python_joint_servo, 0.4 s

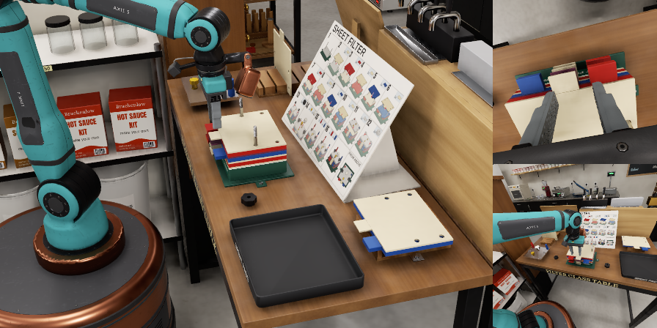R joints 41 -13 117 0 76 -31, 403 -297 122, 0 -1 -100, 18 98 -1, 41. Camera -73 -1692 897, 31 79 -52, 92 -39 -4
arm.servo_j([0.713, -0.233, 2.036, -0.005, 1.331, -0.536])
arm.gripper.move(0.041)

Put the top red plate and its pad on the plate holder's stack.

arm.servo_j([0.643, -0.271, 2.068, 0.002, 1.339, -0.467])
